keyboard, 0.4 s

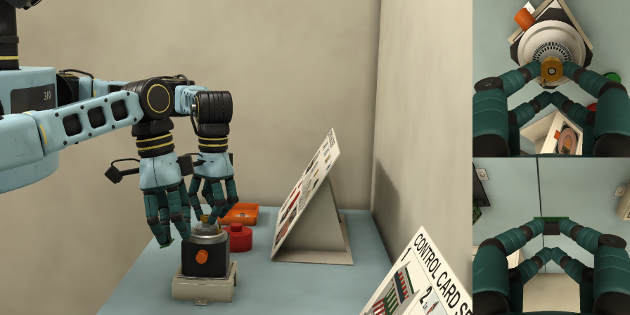R -98 312 970, 20 98 -3, 10 1 100, 12, tips 19 -13 130, 19 15 131, -19 5 130, -19 -5 130. L -44 353 1223, 0 100 0, -69 0 72, 17, tips 19 17 131, 19 -16 131, -19 -6 127, -19 6 126. Base. Camera 513, 0 19 98, 100 -1 0

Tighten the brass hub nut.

R> x12 L> a6 w4 q22 z9 thumb 0 18 5 index 0 -26 9 middle 0 -15 4 ring 0 13 4
